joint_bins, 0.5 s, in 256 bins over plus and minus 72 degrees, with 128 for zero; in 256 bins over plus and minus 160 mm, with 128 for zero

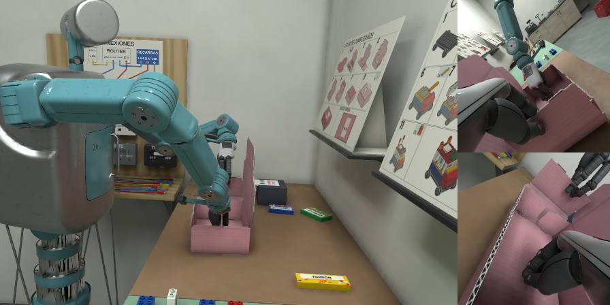R joints 106 17 -142 88 3 10 89, 494 -47 16, 2 6 -100, 23 97 6, 0, tips 14 46 123, 22 50 125, 5 48 123. L joints 49 34 -32 94 87 -80 -48, 497 141 132, 3 -20 -98, -12 97 -20, 0, tips 15 -41 124, 22 -53 126, 4 -54 125. Torso joints 290. Base. Camera 532 -1022 450, -2 98 -19, 100 3 4

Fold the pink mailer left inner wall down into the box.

128 128 128 128 128 128 128 0 128 128 128 128 128 128 128 128 128 131 124 125 127 126 127 129 2 124 155 141 131 107 138 127 119 133 128 128 128 128
